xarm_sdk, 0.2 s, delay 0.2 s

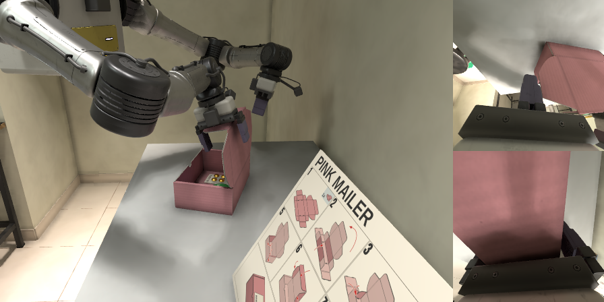R 441 -40 176, 33 -1 -94, 94 -3 33, 94. L 491 211 188, -26 -15 -95, 1 -99 15, 0. Base. Camera 616 -825 483, -20 90 -38, 98 22 0
right.set_servo_cartesian([441.0, -40.4, 175.8, 160.6, 0.1, 88.2])
right.set_gripper_position(848)
left.set_servo_cartesian([491.2, 210.7, 188.3, 170.9, 14.9, -1.7])
left.set_gripper_position(0)
base.move(0.0, 0.0, 0.0)

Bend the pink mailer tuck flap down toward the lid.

right.set_servo_cartesian([442.4, -88.2, 243.0, 175.8, -1.3, 84.7])
left.set_servo_cartesian([491.8, 210.4, 188.4, 170.8, 14.9, -1.7])
base.move(0.0, -0.2, 0.0)
